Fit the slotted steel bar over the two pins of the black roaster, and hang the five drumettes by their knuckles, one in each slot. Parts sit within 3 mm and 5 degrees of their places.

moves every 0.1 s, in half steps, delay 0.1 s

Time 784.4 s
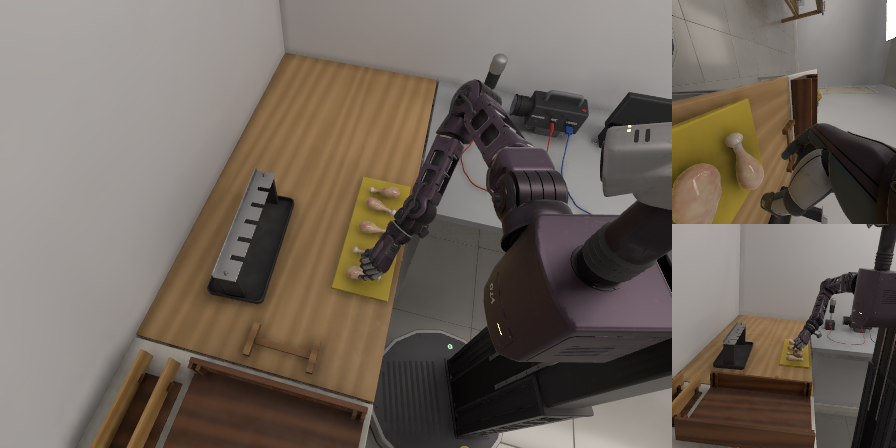C558 R524727359433574511484500401030t513510605i513569605m505537563r492534556l482533551e584655423

R479532502499500498500
R480540504
R487540501
R496534500
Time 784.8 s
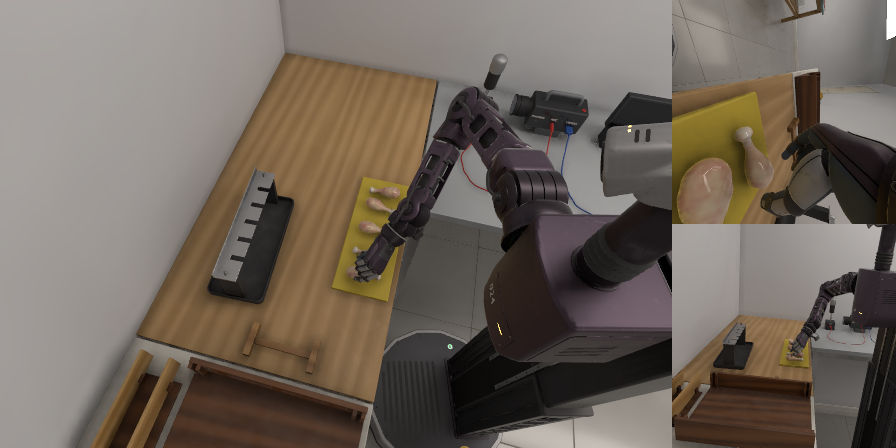C558 R522732360434574511484500401030t513510605i513569605m505537563r492534556l482533551e584659422

R499526498
R499514498e497508497
R499506498500500500500
hold
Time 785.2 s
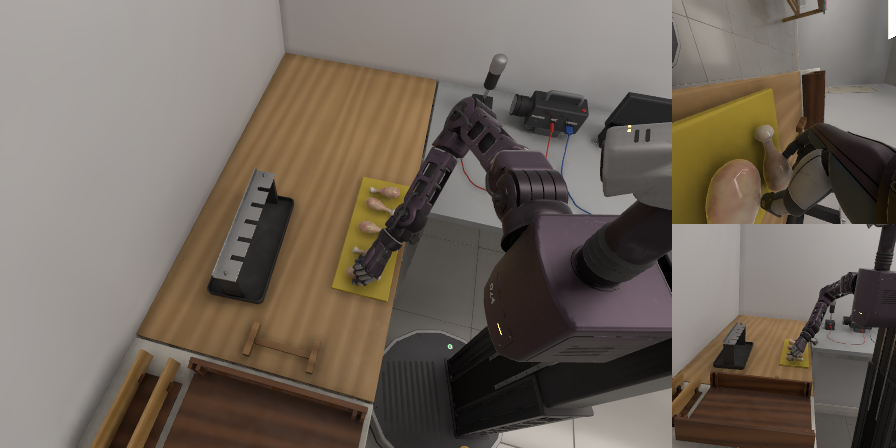C558 R521738360434574511484500401030t513510605i513569605m505537563r492534556l482533551e584664420

Rt500506500i500495500
hold
Ri500495500
Rt500505500i500495500
